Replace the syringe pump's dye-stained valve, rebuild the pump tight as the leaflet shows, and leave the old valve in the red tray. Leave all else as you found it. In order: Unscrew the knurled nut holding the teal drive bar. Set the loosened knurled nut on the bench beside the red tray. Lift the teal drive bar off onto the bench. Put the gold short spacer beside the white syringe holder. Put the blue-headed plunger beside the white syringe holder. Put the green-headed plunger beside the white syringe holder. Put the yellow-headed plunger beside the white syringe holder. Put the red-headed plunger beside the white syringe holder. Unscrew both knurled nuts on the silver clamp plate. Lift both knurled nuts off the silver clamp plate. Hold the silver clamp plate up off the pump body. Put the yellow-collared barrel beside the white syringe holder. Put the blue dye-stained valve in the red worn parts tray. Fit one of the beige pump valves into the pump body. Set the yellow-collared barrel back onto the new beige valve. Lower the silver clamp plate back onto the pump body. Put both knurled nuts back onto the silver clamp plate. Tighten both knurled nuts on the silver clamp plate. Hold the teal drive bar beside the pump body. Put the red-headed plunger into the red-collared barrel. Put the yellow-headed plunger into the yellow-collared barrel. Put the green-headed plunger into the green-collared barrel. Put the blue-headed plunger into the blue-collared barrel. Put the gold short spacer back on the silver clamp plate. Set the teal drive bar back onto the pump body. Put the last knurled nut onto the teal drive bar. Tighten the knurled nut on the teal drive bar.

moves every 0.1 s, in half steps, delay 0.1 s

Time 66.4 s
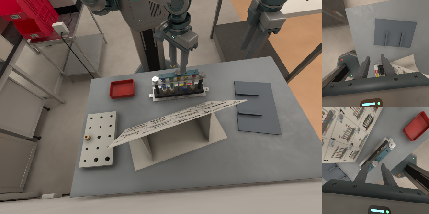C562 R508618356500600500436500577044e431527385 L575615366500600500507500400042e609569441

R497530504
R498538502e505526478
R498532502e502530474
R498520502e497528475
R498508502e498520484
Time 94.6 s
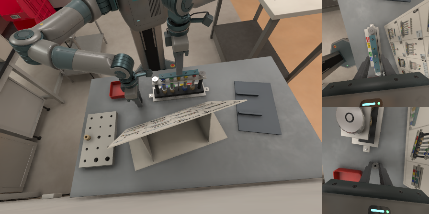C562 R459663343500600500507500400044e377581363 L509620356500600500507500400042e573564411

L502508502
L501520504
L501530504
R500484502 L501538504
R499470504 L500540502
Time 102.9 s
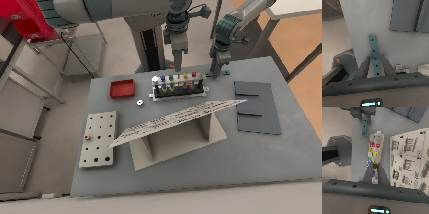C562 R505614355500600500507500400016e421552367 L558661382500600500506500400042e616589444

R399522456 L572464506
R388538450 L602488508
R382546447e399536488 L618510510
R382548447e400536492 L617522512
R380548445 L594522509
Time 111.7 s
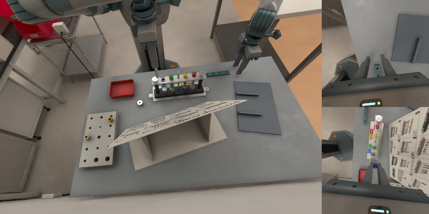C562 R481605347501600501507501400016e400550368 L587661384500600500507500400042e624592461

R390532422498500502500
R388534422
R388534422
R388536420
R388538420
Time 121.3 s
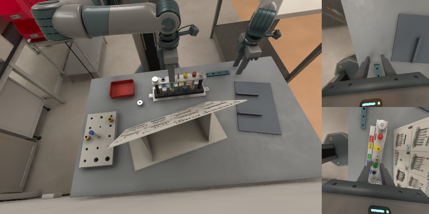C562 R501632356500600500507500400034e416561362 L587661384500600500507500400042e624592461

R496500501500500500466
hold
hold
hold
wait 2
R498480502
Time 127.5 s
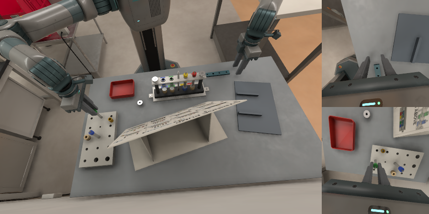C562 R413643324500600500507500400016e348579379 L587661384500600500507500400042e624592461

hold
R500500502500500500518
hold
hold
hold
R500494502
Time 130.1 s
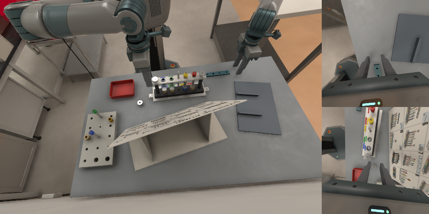C562 R484621346499600500507500400034e403559364 L587661384500600500507500400042e624592461

R629484544
R627486544
R616496540
R598512536
R567538525
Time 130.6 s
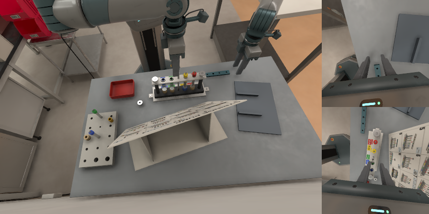C562 R512619355499600500507500400034e427556366 L587661384500600500507500400042e624592461

R538558515
R515560506
R503548505
R500530502
R498516502
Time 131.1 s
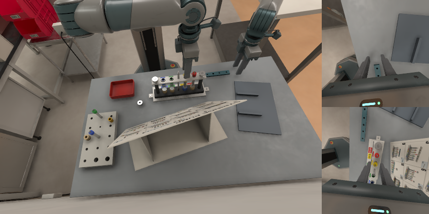C562 R517629357499600500507500400034e432562364 L587661384500600500506500400042e624592461

hold
hold
hold
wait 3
R494500501
hold
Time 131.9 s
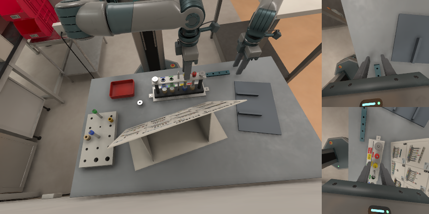C562 R517631357500600500507500400034e432563364 L587661384500600500507500400042e624592461

hold
hold
hold
R498502502
R498506502
hold
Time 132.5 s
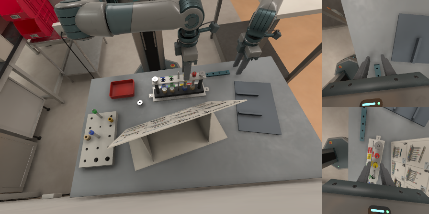C562 R517632357500600500507500400034e432563364 L587661384500600500507500400042e624592461

hold
hold
R498498502500500500466
hold
hold
hold
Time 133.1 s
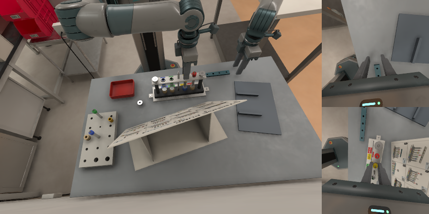C562 R517632357500600500507500400016e432563364 L587661384500600500507500400042e624592461

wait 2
R498480502e501484506
R498460502e503478508
R498432502e506468513
R498414502e506462517
R498402502
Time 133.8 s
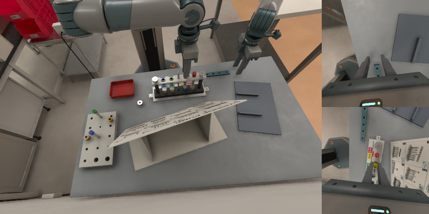C562 R517623357500600500507500400016e432558366 L587661384500600500507500400042e624592461

R496398501
R492394499
R483394492
R463410477
R439432461
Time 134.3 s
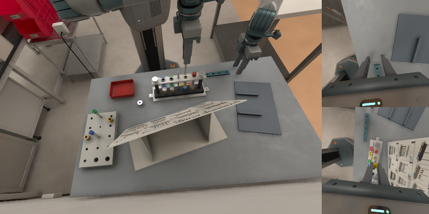C562 R515602356500600500507500400016e432549370 L587661384500600500507500400042e624592461

R413466444
R396490431
R387510426
R385518424e412524482
R385522424e415524486
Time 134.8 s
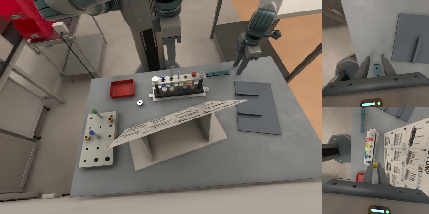C562 R497600343500600500507500400016e415550367 L587661384500600500506500400042e624592461

R385522424
R385524424
R385524424
R385524424
R385522424
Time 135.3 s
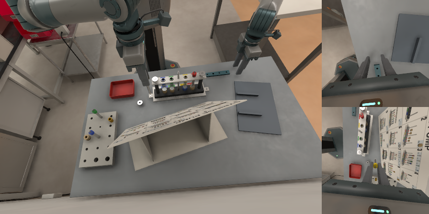C562 R472605326500600501507501400016e398556365 L587661384500600500507500400042e624592461

R385522424
R385522424
R385522424e453524502
R385522424e462522501
R387528424e468526500
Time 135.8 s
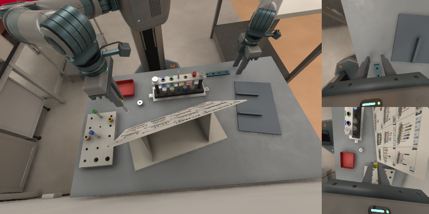C562 R448610309500600501507501400016e387561365 L587661384500600500507500400042e624592461

R389534426e474530496
R391544426e478536495
R395552429e485536494
R396560431
R402566436
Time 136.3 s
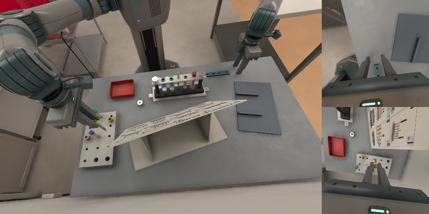C562 R428618296500600501507501400016e381568365 L587661384500600500507500400042e624592461

R420574449
R442578464
R467568479
R483552492
R494532499
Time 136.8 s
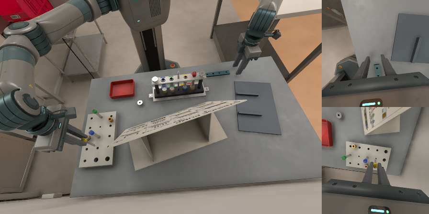C562 R415633286500600501507501400016e379576363 L587661384500600500507500400042e624592461

R500518502
hold
hold
hold
hold
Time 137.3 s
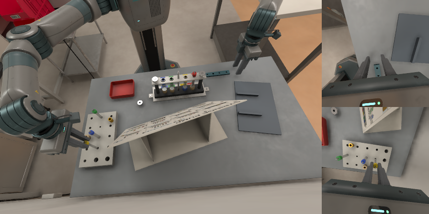C562 R415637286500600500507500400016e378577363 L587661384500600500507500400042e624592461

hold
hold
hold
R501498504
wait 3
R500504502
R500512502
R500514502
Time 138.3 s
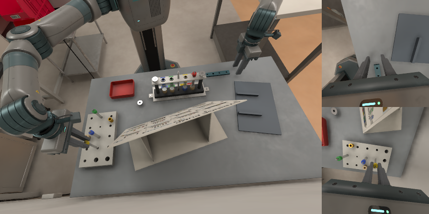C562 R415638286500600500507500400016e378578363 L587661384500600500507500400042e624592461

hold
R500504502
hold
hold
hold
R498510502
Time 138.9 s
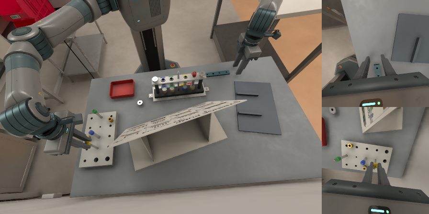C562 R415639286500600500507500400016e378579363 L587661384500600500507500400042e624592461

R498520502
R499522504
R499516504
hold
hold
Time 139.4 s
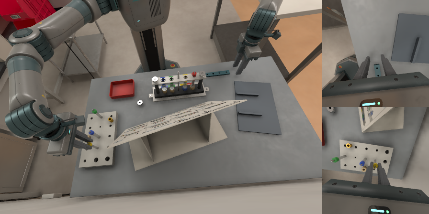C562 R415643286500600500507500400016e377580363 L587661384500600500507500400042e624592461

hold
R500498502500500500518
hold
hold
hold
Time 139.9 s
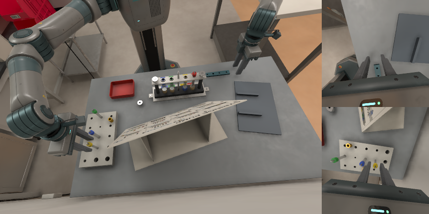C562 R415643286500600500507500400034e378580363 L587661384500600500507500400042e624592461

R500496502
R500480502
R501460504
R507432509
R518412515
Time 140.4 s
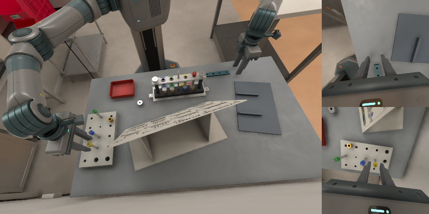C562 R415638286500600500507500400034e378578363 L587661384500600500507500400042e624592461

R544412532
R574428551
R598446566e518466504
R611456574e524466503
R614464578
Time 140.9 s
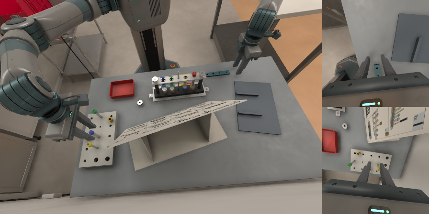C562 R433623297499600500507500400034e381570364 L587661384500600500507500400042e624592461

R618472581
R620480581500500498500
R620488581
R620490581
R620492583
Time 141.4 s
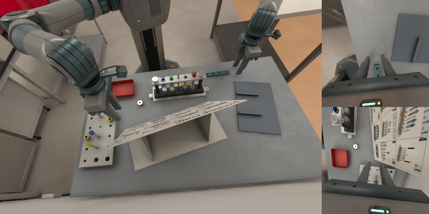C562 R455620312500600499507499400034e388566364 L587661384500600500507500400042e624592461

R620492581
R620494581e575482494
R620494581
R620494581
R620494583
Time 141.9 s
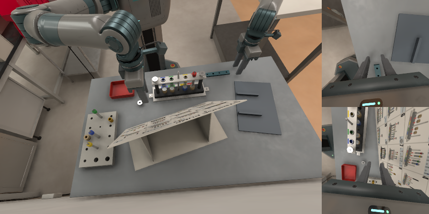C562 R483619330500600500507500400034e403562363 L587661384500600500507500400042e624592461

R620494583
R620494581
R620494581
R620494581e609486517
R618494581
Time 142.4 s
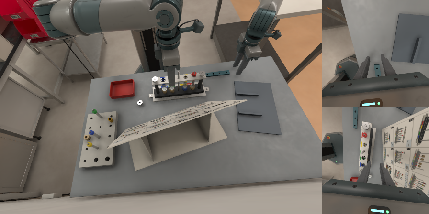C562 R506618344500600500507500400034e423559364 L587661384500600500507500400042e624592461

R613500576
R600510568
R573536553
R546558535
R522564517
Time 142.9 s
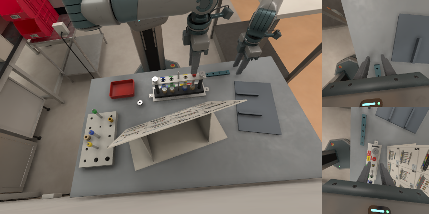C562 R525623357500600500507500400034e440559367 L587661384500600500507500400042e624592461

R507554507
R501536504
R499520504
R498508502
hold
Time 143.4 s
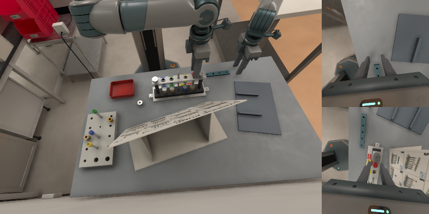C562 R526631358500600500507500400034e441564366 L587661384500600500507500400042e624592461

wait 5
R496498499
hold
hold
hold
R496502501
R495508503
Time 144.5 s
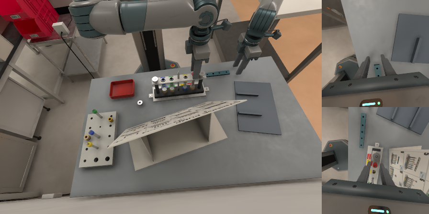C562 R526631357500600500507500400034e441564366 L587661384500600500507500400042e624592461

hold
R498504502
hold
R498498502500500500466
hold
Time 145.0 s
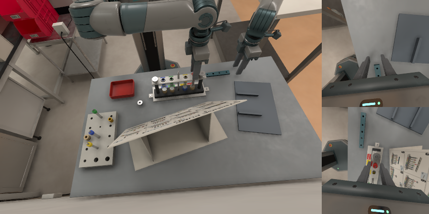C562 R526632357500600500507500400026e441564366 L587661384500600500507500400042e624592461

hold
R498498502
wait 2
R498480502
R498460502
R498432502
R498414502
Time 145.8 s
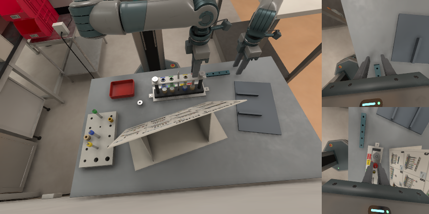C562 R526627357500600500507500400016e441562367 L587661384500600500507500400042e624592461

R496404501
R496400501
R488398498
R475400492e495452522
R444416480
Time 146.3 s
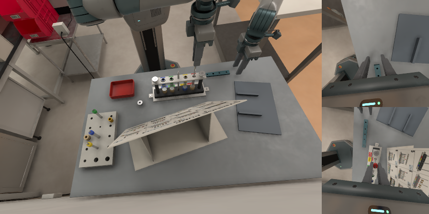C562 R525607357500600500507500400016e441552371 L587661384500600500507500400042e624592461

R414436468
R387466456
R374490450
R370512448
R370526448
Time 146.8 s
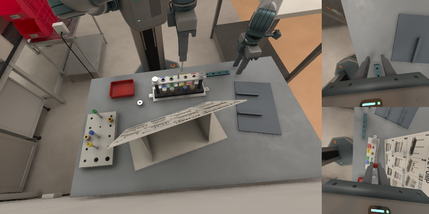C562 R507600349501600500507500400016e422550368 L587661384500600500506500400042e624592461

R370534450e388528480
R370538450e389530487
R370538450e392532491
R370538450e394536495
R370538448
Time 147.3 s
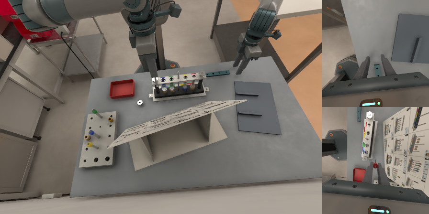C562 R478608337500600500507500400016e398556365 L587661384500600500507500400042e624592461

R370538450
R370538450
R370538450
R370538450
R370540450e419536517
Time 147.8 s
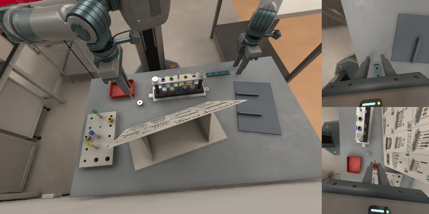C562 R451616327500600500507500400016e377564367 L587661384500600500507500400042e624592461

R372540448e425532520
R372538448
R372538450
R374540450
R391550459
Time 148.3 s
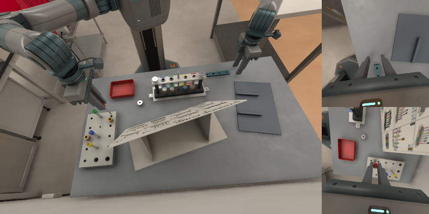C562 R425625316501600500507500400016e361571372 L587661384500600500507500400042e624592461

R414558466
R446558480
R473550490
R490534499
R498520502
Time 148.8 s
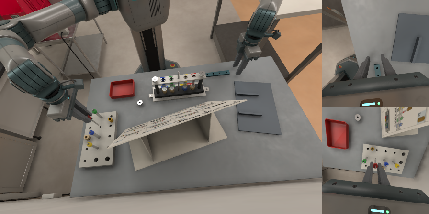C562 R413636311500600500507500400016e356578374 L587661384500600500507500400042e624592461

hold
hold
hold
R500498502
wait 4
R502498502
hold
hold
